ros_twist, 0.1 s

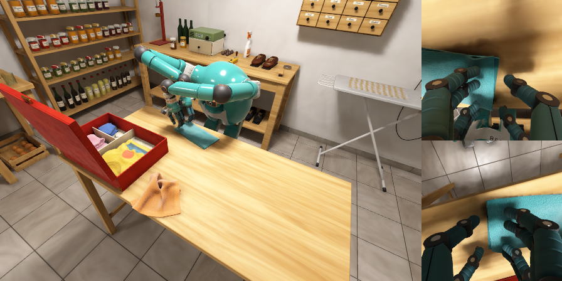R 365 -62 36, 11 11 -99, 18 98 12, 36, tips 0 -27 145, 12 26 147, -12 26 147. L 439 -77 36, -7 13 -99, -18 -98 -12, 36, tips 0 27 146, 12 -26 147, -12 -26 147. Base. Camera 1203 565 714, -69 -36 -63, -50 86 5

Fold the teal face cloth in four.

right_twist: {linear: {x: 0.007, y: 0.006, z: -0.024}, angular: {x: 0.00, y: 0.00, z: 0.00}}
right_gripper: {position: 0.036}
right_thumb: {thumb_x: 0.000, thumb_y: 0.000, thumb_z: 0.000}
right_index: {index_x: 0.000, index_y: 0.000, index_z: 0.000}
right_middle: {middle_x: 0.000, middle_y: 0.000, middle_z: 0.000}
left_twist: {linear: {x: 0.008, y: 0.008, z: -0.037}, angular: {x: 0.00, y: 0.00, z: 0.00}}
left_gripper: {position: 0.036}
left_thumb: {thumb_x: 0.000, thumb_y: 0.000, thumb_z: 0.000}
left_index: {index_x: 0.000, index_y: 0.000, index_z: 0.000}
left_middle: {middle_x: 0.000, middle_y: 0.000, middle_z: 0.000}
cmd_vel: {linear: {x: 0.000, y: 0.000}, angular: {z: 0.00}}
